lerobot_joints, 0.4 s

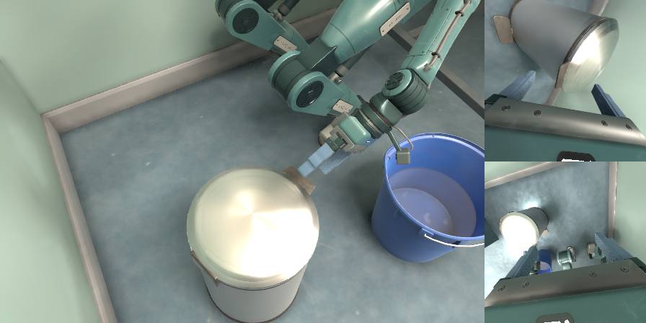R joints 92 -2 -87 69 -89 94 -109, 474 77 735, 0 0 -100, 0 -100 0, 110. L joints -37 0 26 101 62 -32 42, 271 368 388, 75 -2 -66, 65 20 73, 110. Torso joints 138. Camera 567 655 1020, -23 -49 -84, -89 46 -2
{"right_j1.pos": 91.9, "right_j2.pos": -1.7, "right_j3.pos": -86.9, "right_j4.pos": 69.4, "right_j5.pos": -89.3, "right_j6.pos": 93.5, "right_j7.pos": -108.7, "right_grip.pos": 100, "left_j1.pos": -36.8, "left_j2.pos": 0.4, "left_j3.pos": 26.5, "left_j4.pos": 101.2, "left_j5.pos": 61.5, "left_j6.pos": -32.0, "left_j7.pos": 42.0, "left_grip.pos": 100, "t1.pos": 138.3}

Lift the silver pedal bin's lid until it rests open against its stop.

{"right_j1.pos": 91.9, "right_j2.pos": -1.7, "right_j3.pos": -86.8, "right_j4.pos": 69.4, "right_j5.pos": -89.3, "right_j6.pos": 93.6, "right_j7.pos": -108.6, "right_grip.pos": 100, "left_j1.pos": -32.1, "left_j2.pos": 2.6, "left_j3.pos": 24.0, "left_j4.pos": 97.8, "left_j5.pos": 55.8, "left_j6.pos": -31.1, "left_j7.pos": 48.4, "left_grip.pos": 100, "t1.pos": 137.7}
